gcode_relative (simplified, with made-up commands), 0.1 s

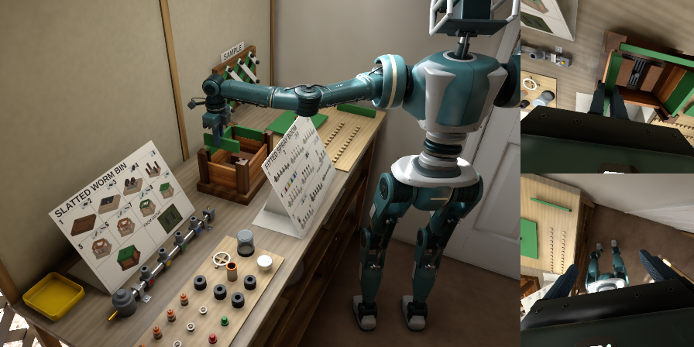R 404 -103 1332, 0 0 -100, 0 -100 0, 110. L -34 793 1091, 0 0 -100, 91 -42 0, 11. Base. Camera -1241 632 1835, 80 1 -59, 1 -100 -1

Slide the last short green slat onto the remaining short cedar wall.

T2 G91 G1 X0.8 Y0.1 Z-2.0 A0.0 B0.0 C0.0 S0.0
